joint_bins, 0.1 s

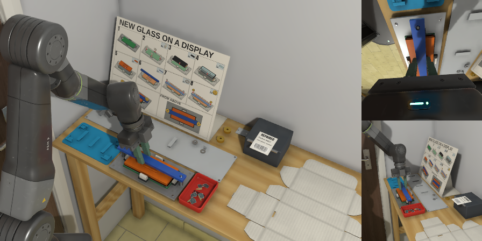R joints 24 33 105 -20 45 113, 385 -267 51, -12 -21 -97, 84 -54 1, 23. Torso joints 441. Camera -493 -339 1051, 72 -3 -69, -2 -100 2

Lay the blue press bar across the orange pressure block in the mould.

128 128 128 128 128 128 0 128
